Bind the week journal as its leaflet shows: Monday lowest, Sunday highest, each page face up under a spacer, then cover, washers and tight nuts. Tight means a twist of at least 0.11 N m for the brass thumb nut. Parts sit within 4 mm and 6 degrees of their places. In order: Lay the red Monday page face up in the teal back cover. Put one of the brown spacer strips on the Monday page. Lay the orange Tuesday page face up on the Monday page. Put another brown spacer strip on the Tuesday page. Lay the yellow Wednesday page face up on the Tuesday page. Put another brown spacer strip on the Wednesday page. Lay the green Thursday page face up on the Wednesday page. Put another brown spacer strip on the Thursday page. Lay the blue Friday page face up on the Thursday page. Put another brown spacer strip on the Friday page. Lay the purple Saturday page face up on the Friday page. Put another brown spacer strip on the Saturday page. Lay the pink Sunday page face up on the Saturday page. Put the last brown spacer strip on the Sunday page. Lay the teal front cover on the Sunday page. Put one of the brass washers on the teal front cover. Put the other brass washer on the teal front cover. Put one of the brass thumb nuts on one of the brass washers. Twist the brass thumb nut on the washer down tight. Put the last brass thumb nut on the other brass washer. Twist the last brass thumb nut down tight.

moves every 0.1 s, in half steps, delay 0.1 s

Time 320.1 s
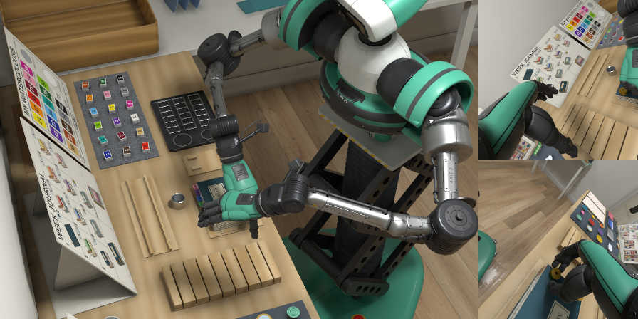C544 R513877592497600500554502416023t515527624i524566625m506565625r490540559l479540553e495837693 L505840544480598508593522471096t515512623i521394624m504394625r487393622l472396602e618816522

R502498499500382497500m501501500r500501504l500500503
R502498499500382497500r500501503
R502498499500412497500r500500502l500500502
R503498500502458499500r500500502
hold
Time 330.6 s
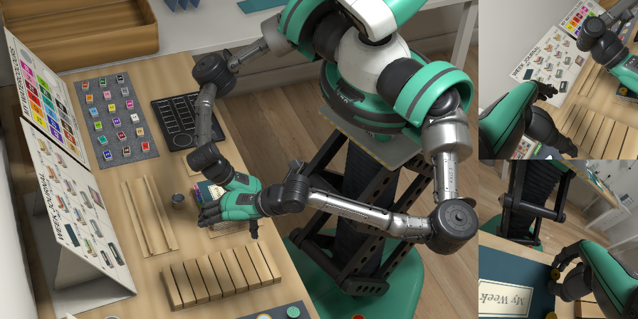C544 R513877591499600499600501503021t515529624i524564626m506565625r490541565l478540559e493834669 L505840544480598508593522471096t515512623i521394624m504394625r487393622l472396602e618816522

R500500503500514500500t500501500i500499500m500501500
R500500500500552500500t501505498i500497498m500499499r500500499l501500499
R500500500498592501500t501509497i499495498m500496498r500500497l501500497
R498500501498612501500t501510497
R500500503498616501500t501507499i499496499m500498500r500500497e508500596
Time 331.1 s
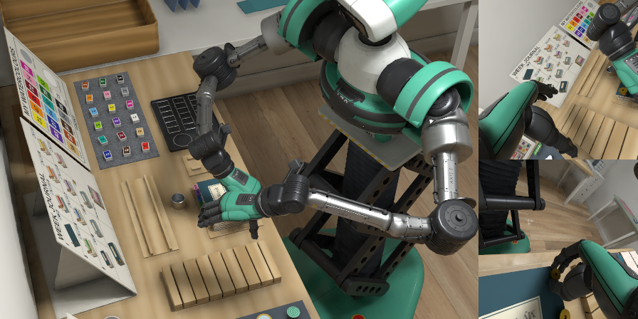C544 R513878592498600499590501456015t515531623i524562625m507562624r490541564l479540557e493836679 L505840544480598509593522471096t515512623i521394624m504394625r487393622l472396602e618816522

R498498501497614500500t502508498i499494498m500497499r500500497l500500498
R498500501497612500500t502510498i499493498m499496499l500500498
R498500501500610500500t502511497i499492498m499494498r500500497l500501498
R500498500500610500500t502513496i498491498r500501497l501501498
R500500500498612501500i498491497l500501498
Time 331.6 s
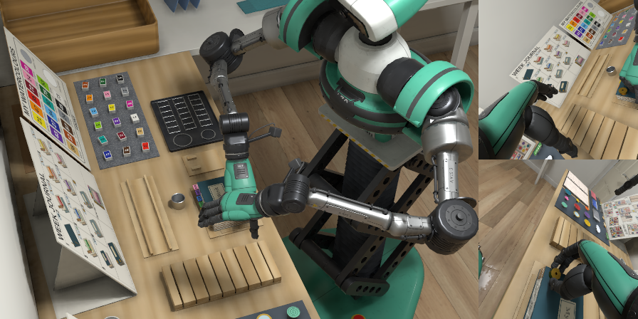C544 R513878592499600501508501400014t515533624i524562625m506561624r490540560l479540554e497838698 L505840544479597509593522471096t515512623i521394624m504394625r487393622l472396602e618816522

R500500500498616501500t502514496i498489497m500493498r500501498l500501498
R500500500498618501500r500501498l500501498
R498500501501616502500
R500498500501580502500
Rt502514496i498492497m500496498r499501499
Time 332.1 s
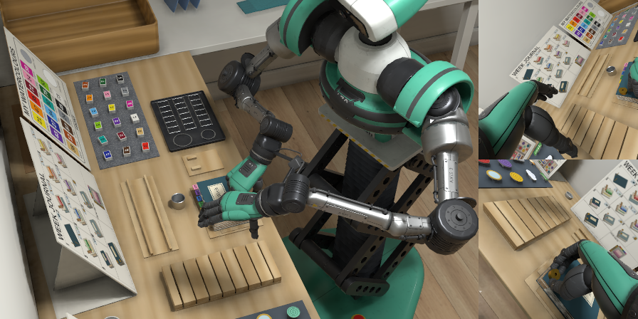C544 R513877592499600499423499436013t515532624i524561626m506560625r490542557l479542551e509853687 L505840544480598508593522471096t515512623i521394624m504394625r487393622l472396602e618816522

R501500502503506500500t502511497i498493498m500497499
Rt502507498i499495498m500499499
hold
hold
Rt501508498
Rt501510497i498493498m500497499
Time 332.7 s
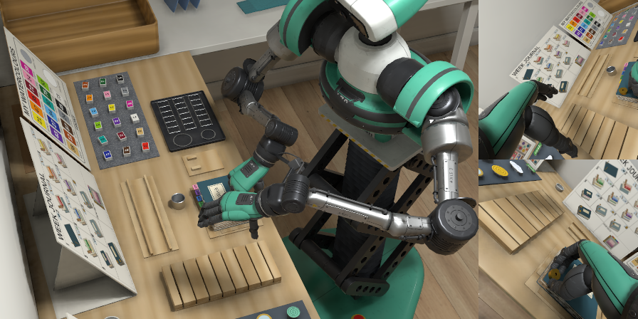C544 R514877592499600500415499448014t515532624i524561625m506561625r490543556l478542551e512855683 L505840544480598508593522471096t515512623i521394624m504394625r487393622l472396602e617816522

hold
R498500501500496500500t501504499i499497499m500499499
R498498501500490500500t500499500i501500500m500501500
R498498501500456500500t500498500i500501500
R497500500500414500500t500498500i500502500m500502500
R500500500500390500500t500498500i500503500m500503500e444434573
R500498500500382500500t500498500i500503500m500503500
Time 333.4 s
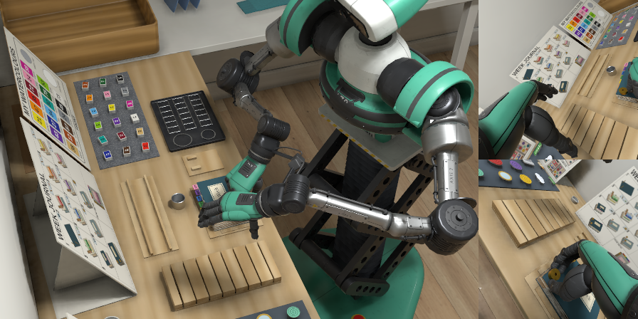C544 R513878592499600501437500423018t515529624i524563626m506562625r490543556l478542551e507851690 L505840544479597509593522471096t515512623i521394624m504394625r487393622l472396602e618816522

R500498500499384498500i500503500r500499501l500499501
R499496498498388497500
R499496498498388497500m500501500r500497503l500499504
R499498498499388498500m500502501r500499506
R500498497499386498500i499500500l501498504
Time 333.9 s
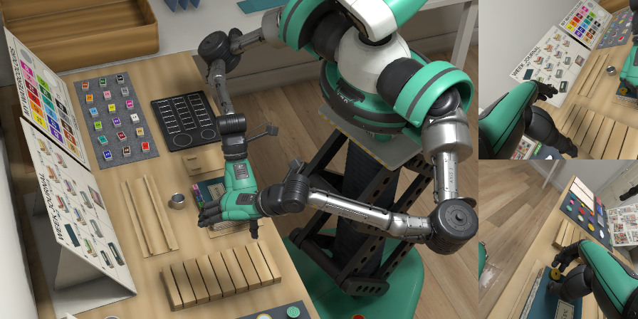C544 R513878592498600500536501407024t515527624i524567626m506565625r490541558l478541553e495836696 L505840544479598508593522471096t515512623i521394624m504394625r487393622l472396602e618816522

R502498499500384497500r500500504l501499504
R502498499500382497500m501500500l501499503
R503498498502382499500r500500502
R503498498502412499500r500500502l500500502
R502498499502458499500r500500502
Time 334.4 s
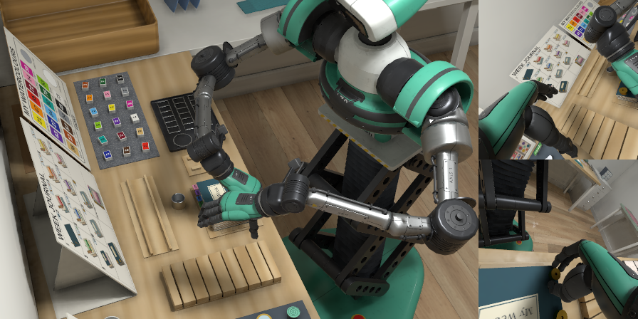C544 R513877592498600498599501486024t515527624i523567626m506567625r490540564l479539558e492833674 L505840544480598508593522471096t515512623i521394624m504394625r487393622l472396602e618816522

hold
hold
Ri500499500m500499500
R500500500500502500500t500504500i500494500m500495500
R500500500500506500500
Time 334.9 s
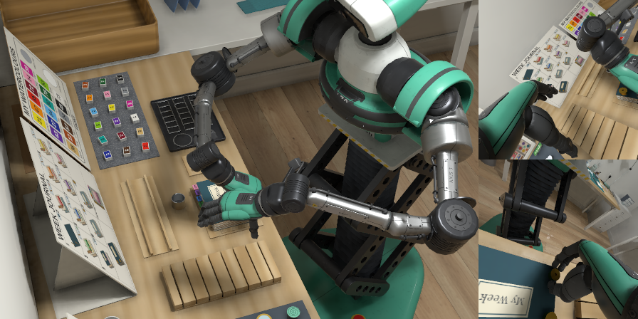C544 R513877592499600499600501504024t515527624i523567626m507566625r490540566l478539560e492833669 L505839544480598508593522471096t515512623i521394624m504394625r487393622l472396602e617816522

R501500502500506500500t500504500i500495500m500495500
R501500502500512500500t499500500m500499500
R500500500500552500500t500506498i500496498m499497498r500500499l500500499
R498500501500594500500t501513496i499493497m499494497r500500497l501500497
R498500501500612500500t502517495i499492497m499493497
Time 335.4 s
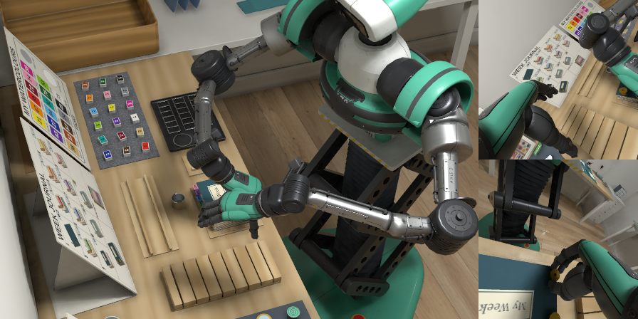C544 R513877591499600499599501486017t515529624i524561626m507562625r490540566l478539559e492834674 L505840543479597509593522471096t515512623i521394624m504394625r487393622l472396602e618816522

R498498501498614501500r500500497
R498498501498614501500t503515496i498491498m500493498r500500497l501501497
R500498500497612500500i498491497e521512566
R500498500497612500500m500493497r500500497e534532544
R501500502498612501500t503513496m500494497r500501497l500500498
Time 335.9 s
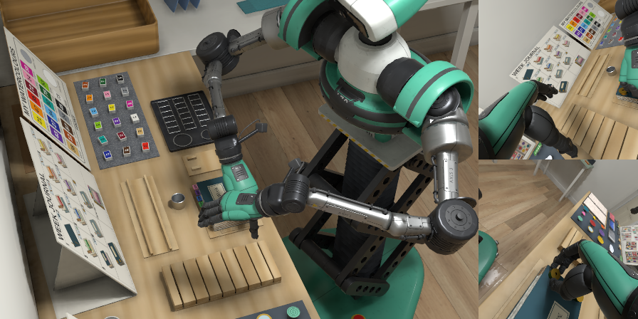C544 R513878592498600500538501407013t514532624i524561626m506560625r490540561l479540555e495836696 L505840544479597509593522471096t515512623i521394624m504394625r487393622l472396602e618816522

R500500500498612501500t503512497i498492498m500495498l500500498
R500498500498616501500t503511497r500501498l500500498
R500498500501618502500m500496498r500501498l500501498
R500500500501614502500
R501500502501578502500t502510497i498493498r500501499
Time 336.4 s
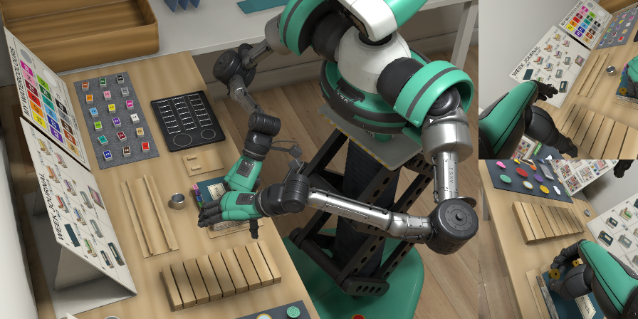C544 R513877592500600500438499422014t515532624i524561626m506560625r490541557l479540552e507851691 L505840544480598508593522471096t515512623i521394624m504394625r487393622l472396602e618816522

R501498502501534502500t502510497m500498499r499501499l500501499
Rt502509497
Rr500501499
Rm500497499
Rt502512497i498492497m500496499r500501500
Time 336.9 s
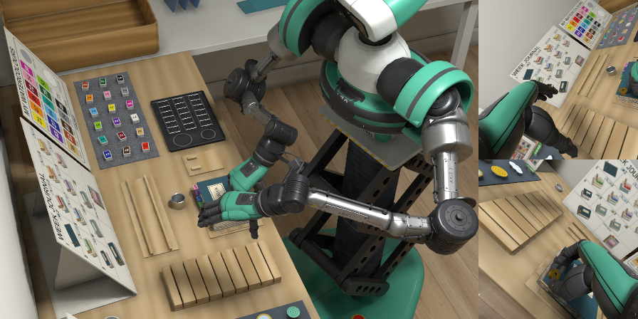C544 R513878592499600500415499448014t515531624i524561626m506560625r490543556l478542551e513856683 L505840544480598508593522471096t515512623i521394624m504394625r487393622l472396602e618816522

Rt502513496i498491497
Rm500496498
R500498500500498500500t501506498i499496499m500498499
R500498500500494500500t500499500i500500501m500501500
R498498501500466500500t500499500i500501500
R498498501501424502500t500498500i500502500m500502500
R500500500501396502500t500498500i500502499m500503500
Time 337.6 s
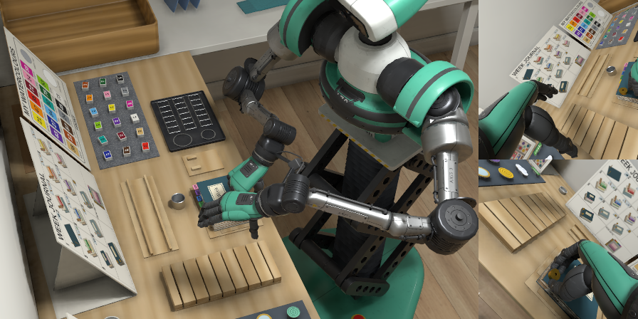C544 R514877592499600500417499444016t515530624i524562626m506561625r490543556l478542551e512855686 L505840544480598509593522471096t515512623i521394624m504394625r487393622l472396602e618816522

R500500500500388500500t500497500i500503500m500504500e443432561
R500498500500388497500t500498500m500503500
R500498500499388496500t499500500
R499498498498390497500t500501500i500503500m500501500r500499501l500499501
R499498498499390498500i500502499m500501500r500498504l500498504
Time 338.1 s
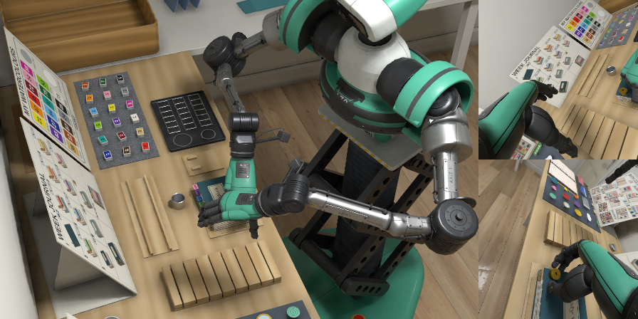C544 R514878592498600501509501400023t516527624i524566626m506565625r490543556l478542551e498840698 L505840544479598508593522471096t515512623i521394624m504394625r487393622l472396602e618816522

R499496498499388498500t500499500i500501499m500501500l501498506
R500498497500388497500t500499500r500498507l500500504
R502498499499416496500l500500502
R502498499500460497500r500500504l500500502
Rr500500502
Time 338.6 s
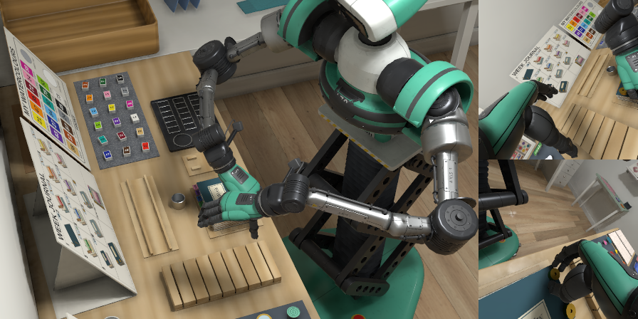C544 R513877592498600499586501449025t515527624i524567625m506566625r490540563l478540556e493835684 L505840543480598508593522471096t515512623i521394624m504394625r487393622l472396602e618816522

R501498502r500500502
Rl501499502
R500500500500502500500t500504500i500496500m500496500
R500502500500504500500
R500502500500506500500i500496500m500496500
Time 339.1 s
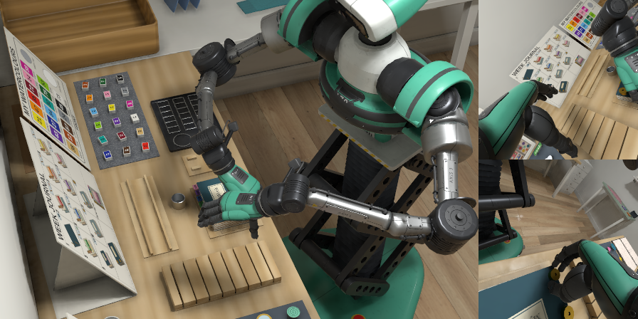C544 R513877592499600499588501452023t515527624i524567625m506566625r490540566l479539559e493835683 L505840544480598508593522471096t515512623i521394624m504394625r487393622l472396602e618816522

R500500500500506500500t500503500i500496500m500496500
R501500502500504500500t499500500i499500500m501500500
R501500502500504500500t501510497i499495498m500496498r500500498l500500499
R500500500500516500500t502520493i498491497m500492496r500500497l500500497
R500500500500532500500t503525490i498488496m499489495l501500497
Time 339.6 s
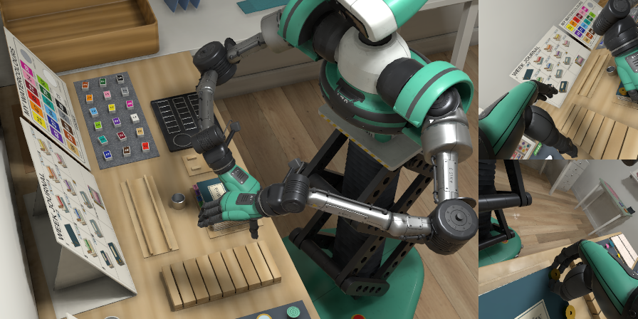C544 R513877592499600499586501448017t515530624i524563625m506562625r490540566l479539559e493835684 L505840544480598508593522471096t515512623i521394624m504394625r487393622l472396602e618816522

R500498500500542500500r500500497
R501498502500544500500i498487496m499489495r500500497l501501498
R500498500498544501500l501501498
R500498500498544501500r500500497l500500498
R500498500500544500500l500500498
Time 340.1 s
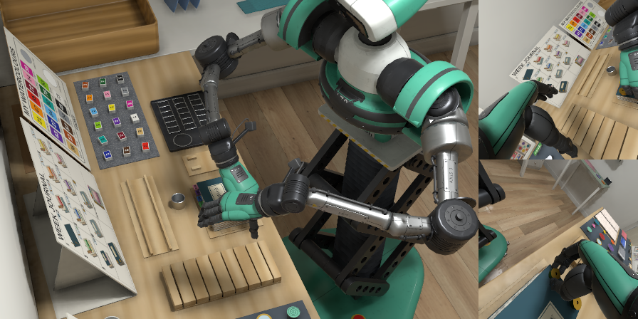C544 R513878592498600500562501421013t514533623i523562625m505560624r490540561l479540555e494836692 L505840544480598509593522471096t515512623i521394624m504394625r487393622l472396602e618816522

R500500500500544500500r500501497l500500498
R500498500498544501500
R500498500498544501500
R500500500500544500500t504523491r500501498l500501499
R500498500500544500500
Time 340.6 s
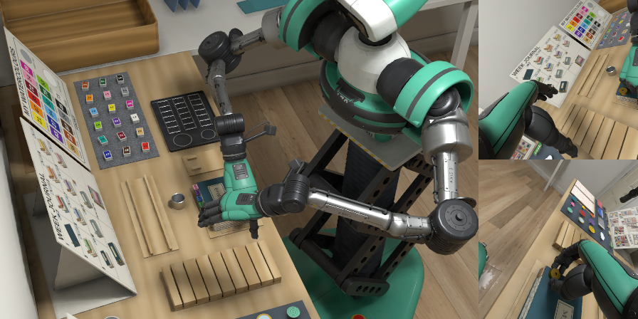C544 R513878592498600499525500403013t515533623i523562625m505560624r490541558l479540552e496837698 L505840544480598509593522471096t515512623i521394624m504394625r487393622l472396602e618816522

R500498500500544500500
R500498500500544500500r499501499l500501499
R500498500500544500500
R500500500500546500500
R500500500500538500500
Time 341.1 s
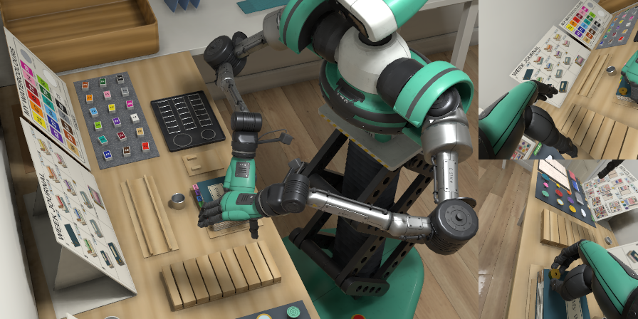C544 R514878592499600500485499401013t512533623i523561625m505560624r490542556l478541551e500842698 L505840544480598508593522471096t515512623i521394624m504394625r487393622l472396602e618816522

R500498500501526502500t508522492m500490496r500501500
R500498500501518502500
R500498500500514500500
R500500500500514500500t510521493i498489496m500492497
R500500500500516500500
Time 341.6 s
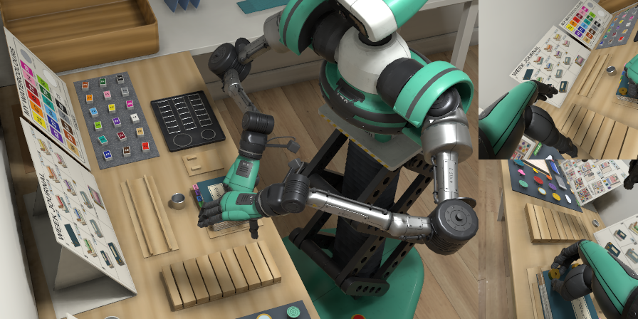C544 R513878592499600499461499408012t511533623i524561625m505559624r490543556l478541551e503846696 L505840544480598508593522471096t515512623i521394624m504394625r487393622l472396602e617816522

R500498500500496500500t511520493m500493497
hold
R500500500
hold
hold
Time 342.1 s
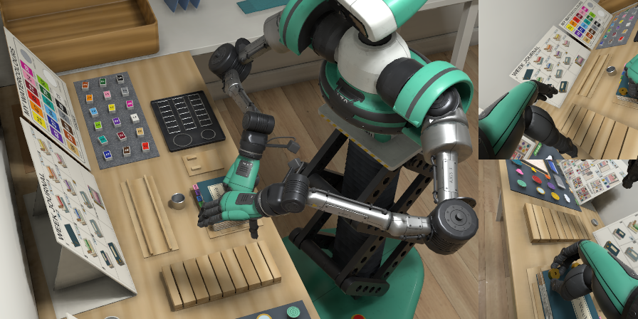C544 R513878592499600499461499408012t512533623i524562625m505559624r490543556l478541551e503846696 L505840544480598508593522471096t515512623i521394624m504394625r487393622l472396602e617816522

R502498499502498499500t507514496i498492497m500496498
R500496497503486500500t502503499i500498499m500499499
R500498497503448500500t500499500i500501500m500501500
R502498499500408500500t500499500i500502500m500502500
R502498499499390498500t500499500i500502500m500503500
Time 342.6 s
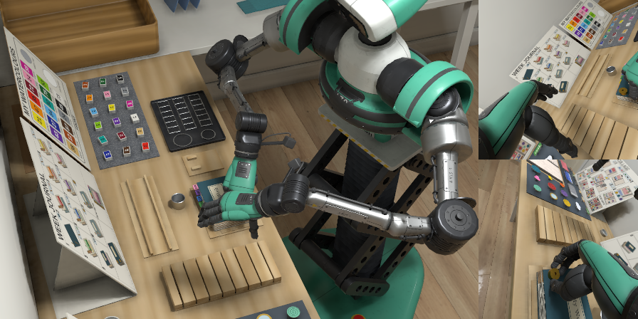C544 R513878592498600501487501401015t513531624i525563625m505559624r490543556l478541551e501843697 L505840544480598508593522471096t515512623i521394624m504394625r487393622l472396602e617816522

R502498499499396498500t500498500i500502500m500503500
R499496498499434498500t500497500i500503500m500503500
R500496500499476498500t499497499i500502500
Ri500501500
R501500502t501499500m500502500r500499502l500500502
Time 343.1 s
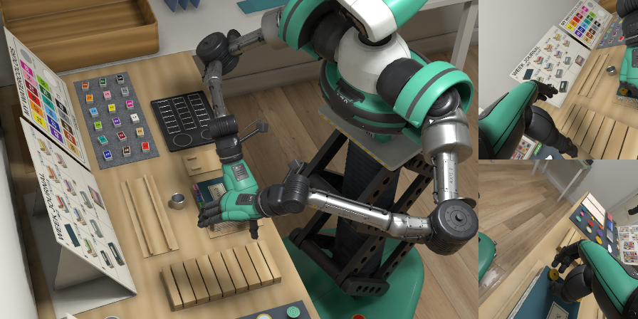C544 R513877591498600499546500411022t512527623i525566625m505564624r490543556l478541551e495836695 L505840543480598509593522471096t515512623i521394624m504394625r487393622l472396602e618816522

Rt502500501i499500500m501503501r500498506l500499503
Rr500499505l501498506
R500502500t502503501i499496500m501497501r500499508l501498507
R498502501500502500500t501504500
R498502501500504500500t501505500i500496500m500495500
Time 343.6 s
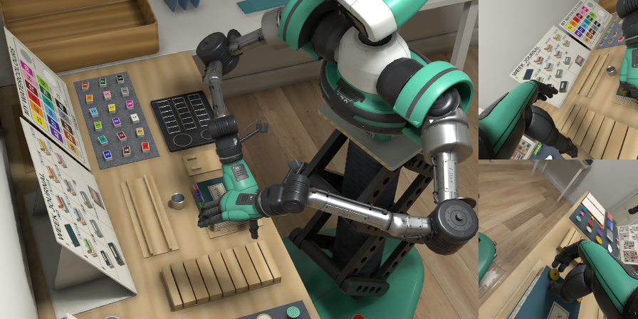C544 R513877591498600499545500411021t514528624i524565625m506565626r490541564l479539558e495836695 L505840544480598508593522471096t515512623i521394624m504394625r487393622l472396602e618816522

R498500501500506500500t501505500m500496500
R500500500500506500500t501503499m500498499
R500502500500506500500t501511496i499494498m500495497r500500498l500500498
R500502500500512500500t502519493i498489496m500491495r500500497
R500500500500526500500t502518494i498490497m500493497l501500497
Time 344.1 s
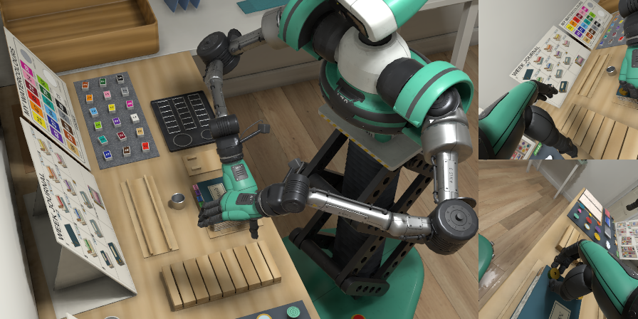C544 R513878592499600499540500408015t515531624i524563625m506560624r490541565l479539558e495836696 L505840544480598508593522471096t515512623i521394624m504394625r487393622l472396602e618816522

R500498500500538500500r500500497
R500498500500542500500r500500497l501501497
R500500500500542500500t504516495
R500500500500542500500t506517495r500500497l500500498
R500500500501542502500t507516495l500500498
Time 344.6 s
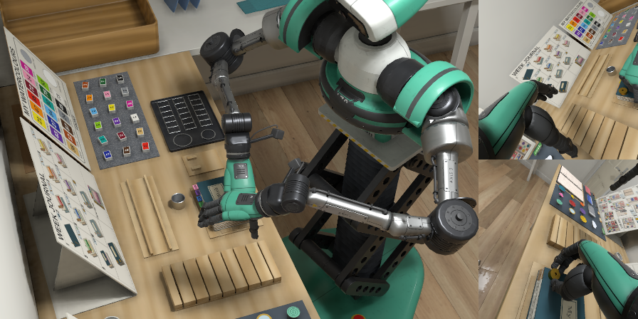C544 R513878592499600500510500401013t511532623i524562625m506560624r490540561l479540555e497838698 L505840544480598509593522471096t515512623i521394624m504394625r487393622l472396602e618816522

R503500500501540502500t507518494i498489496m499493497r500501497l500500498
R503498500500540500500t508521493i498488496m499492497l500501498
R503498500500542500500t509523491i498487495m499491496r500501498
R503498500500542500500m500493497r500501498l500501499
R503500500500540500500t511521492m500495498l500501499
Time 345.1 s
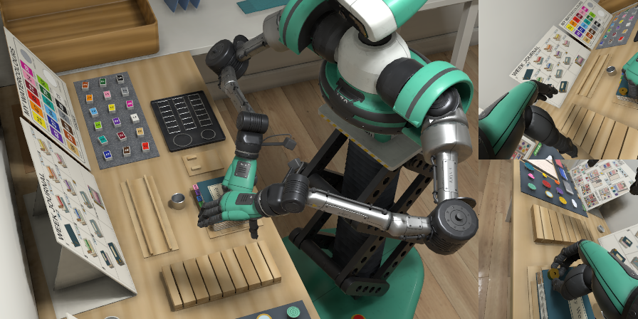C544 R513878592499600500468500405008t510535623i524562625m505556623r490541557l479541552e501843697 L505840544480598508593522471096t515512623i521394624m504394625r487393622l472396602e617816522

R503498498500534500500t512518493m500496498
R503498498501524502500t513517494i497490496m500497498r499501499
R500500500500496500500t514515495i497491497m500498499
Rt515516495
Ri497490497
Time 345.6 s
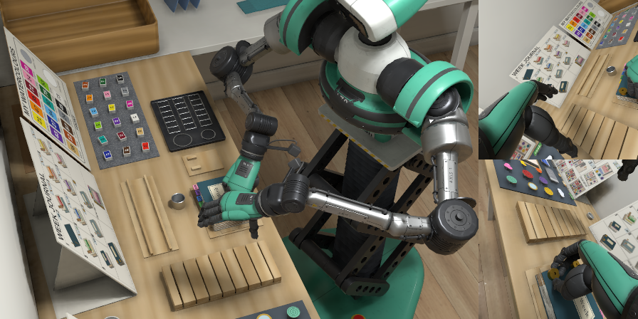C544 R513878592499600499454499411009t509535623i524562625m505556623r490543556l478541551e504847695 L505840544480598508593522471096t515512623i521394624m504394625r487393622l472396602e617816522

hold
Rt514516494i498487495
Rt512514495i498488496m500498499
R508500497t509511496i499490497m500499499
R512498496502496499500t503504499i499497499m501500500
R515496494502488499500t499500500i500501500m500502501
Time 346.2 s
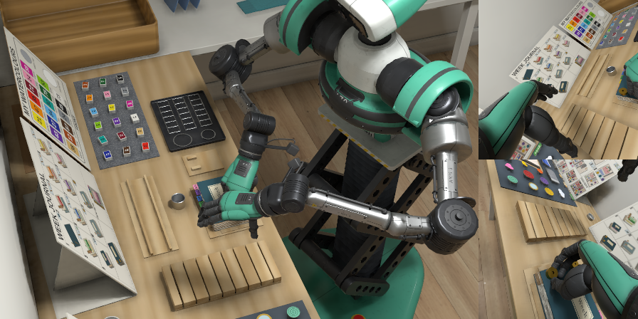C544 R512878592499600500454499411008t513535623i523563625m505553622r489543556l478541551e503846695 L504840544480598508593522471096t515512623i521394624m504394625r487393622l472396602e617816522

R515496494500460500500t500499500i500501500m500503501
R512498496500430500500t502499500i500502500m500503500
R508498497500416500500t503499500i500503500m500503500
R506498498502412499500t502498500i500504500m500504500
R508498497500410497500i500502500m500505501
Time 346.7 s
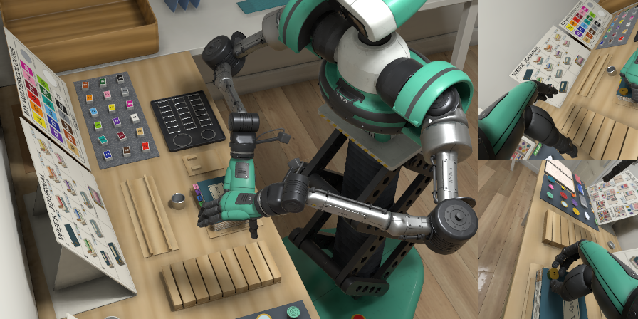C544 R513877592498600501503501400016t512530624i523566625m505557622r489543556l478541551e499840697 L504840544480598508593522471096t515512623i521394624m504394625r487393622l472396602e618816522

R504498499499416498500t501499499i500499500m500503500
R502496499497446500500i500499500
R500498500499478498500
Rt500503499m500499500
hold
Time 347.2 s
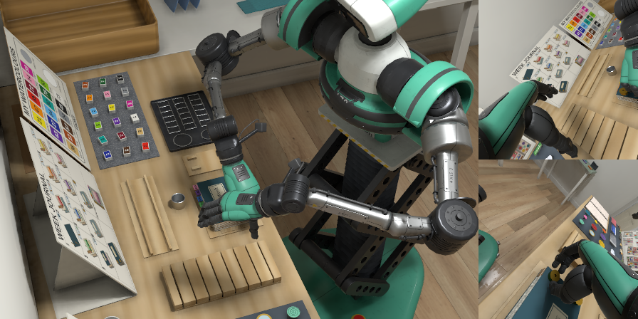C544 R514877591498600500551500414021t513527623i523566625m505562623r489543556l478541551e494836694 L505840544480598508593522471096t515512623i521394624m504394625r487393622l472396602e618816522

Rt502498501i500498500m501503502r501498510l501498509
R498500501500502500500t502497501i500496500m501500502
R497500502m501499502
R497500502500504500500i500496500m500497501
R498500501500506500500t501504500i500499500m500499500
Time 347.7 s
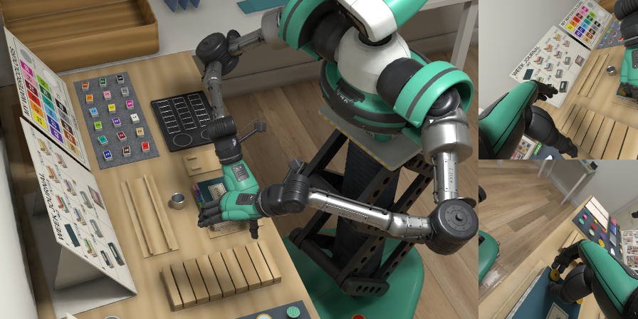C544 R514877592499600500550500413022t515525624i523563625m506562625r490541566l479539560e494836694 L505840544480598508593522471096t515512623i521394624m504394625r487393622l472396602e618816522

Rt501515497i499494498m500495497r500500498l500500498
R501500502500506500500t502524493i499490496m499490495r500500497
R500500500500518500500t502524492i498489496m499489495l501500497
R500500500500530500500t503524492i498488496m499488495r499500497l501500497
R500498500498536501500m500488495r499500497
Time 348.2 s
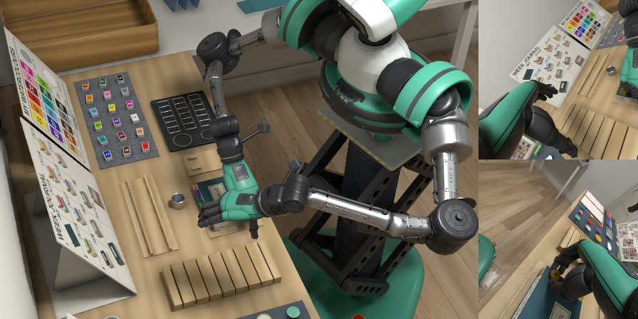C544 R514877592499600500540500408014t515531623i523560625m506560625r491541563l479539557e495836695 L505840544480598508593522471096t515512623i521394624m504394625r487393622l472396602e618816522

R500498500498536501500i498488496l500500498
R499500498500538500500r500500497l500500498
R500500500500538500500
R500500500500538500500t507522491r500501497l500501498
R498500501501538502500t509521492i498490496l500501498
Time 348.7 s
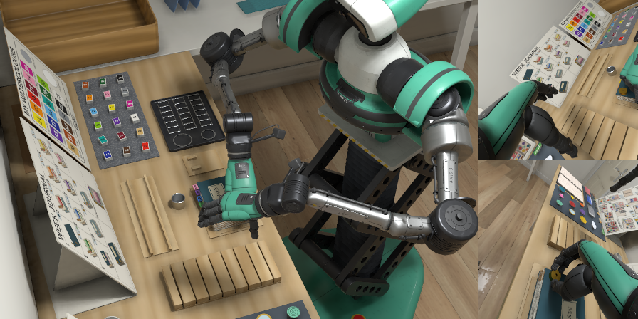C544 R514877592499600499510500401013t511532623i523559625m507561625r490540559l479540554e497838698 L505840544480598509593522471096t515512623i521394624m504394625r487393622l472396602e618816522

R498500501501536502500
R497500500500536500500t511520493i498491497r500501498l500501498
R497498500500530500500i498492497
R498498501500520500500t512520493r500501499
R498500501500514500500t512519493r500502499
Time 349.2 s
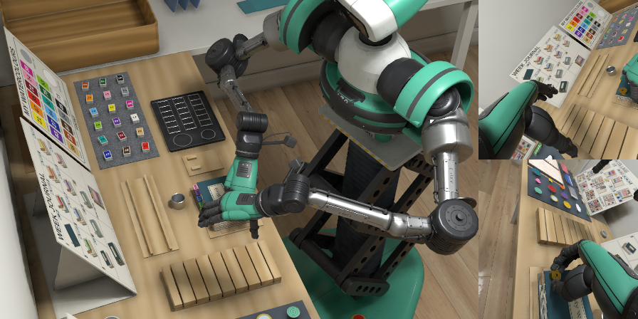C544 R514877591499600500477499403012t510532623i524558624m507561625r490542556l478541551e500842697 L505839544479598508593522471096t515512623i521394624m504394625r487393622l472396602e618816522

R500500500500498500500
hold
Rt513520493
hold
hold
hold
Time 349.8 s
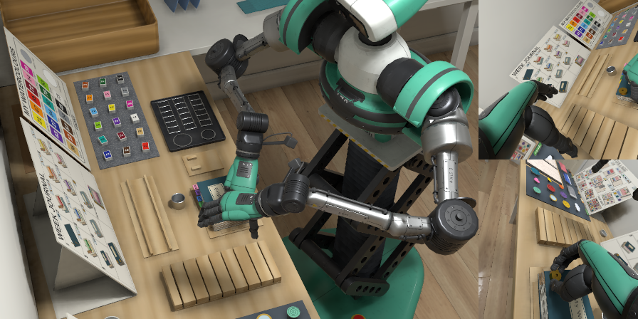C544 R514877591499600500477499403013t513531623i524558624m507561625r490543556l478541551e501843697 L505840544479598508593522471096t515512623i521394624m504394625r487393622l472396602e617816522

hold
R498498501t510517495i498494498m499489495
Rt504507498i499498499m499496498
R500496500t500499500i500501500m500501500
R498492501t500499500i500501500
R497474500t501498500i500502500m501501500
R494456505t500498500i500501500m500502500
R474452522500496500500t501495500i500506500m500506500r500499502l500499501
R449454542502492499500t501490501i500512501m500511500r500498504l500499503
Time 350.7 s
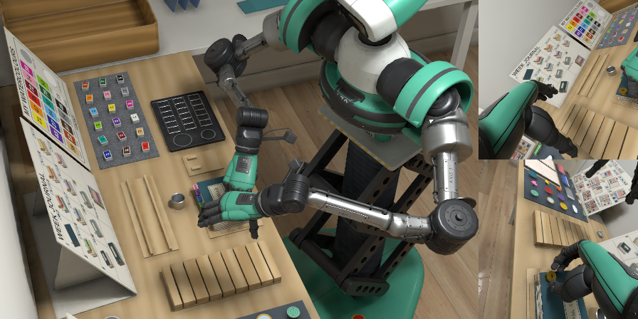C544 R514874592499600499477499403017t513529623i524561625m507563625r490543556l478541551e499841697 L505840544480598508593522471096t515512623i521394624m504394625r487393622l472396602e617816522

R433458554502488499500t502485501i500517501m500515500r500496505
R426462558500488500500t501484501i500518501m500516500r500498506l501499505
R426464558499488498500t501489500i500512500r500500504
R426464558500488497500r500501503l500500503
R428464557502488499500r500500502l500500502
